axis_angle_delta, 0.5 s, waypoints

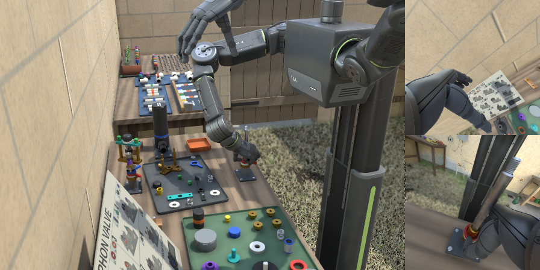R 287 -71 906, -9 -37 -93, -96 29 -2, 16, tips 14 19 91, 14 58 92, 5 37 55, -9 36 49, -18 34 44. L 542 341 1383, 0 0 -100, -100 0 0, 81, tips 13 10 103, 18 -89 104, 3 -90 105, -11 -90 102, -24 -88 86. Base. Camera 745 993 1522, -25 -88 -40, -96 28 -3

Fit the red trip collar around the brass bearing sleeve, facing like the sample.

right position: 0.0 0.0 0.0; rotation: -0.30 -0.10 -0.95 0.1; gripper: 1.9; thumb: 0.0 -0.2 0.0; index: 0.0 0.2 0.0; middle: 0.0 0.0 -0.1; ring: 0.0 0.0 0.0; little: 0.0 0.0 0.0
left position: 0.0 0.0 0.0
base: 0.0 0.0 0.0
